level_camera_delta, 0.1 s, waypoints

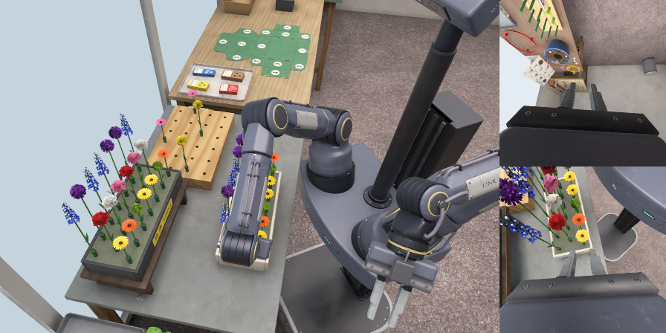R 20 909 522, 16 82 55, 96 0 -29, 25. L 245 680 240, -28 69 -66, 92 0 -40, 26. Base. Camera 1914, 1 75 66, 100 -1 0

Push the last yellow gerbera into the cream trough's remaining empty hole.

R499491499504500499500 L500500501500500500500 B500500500
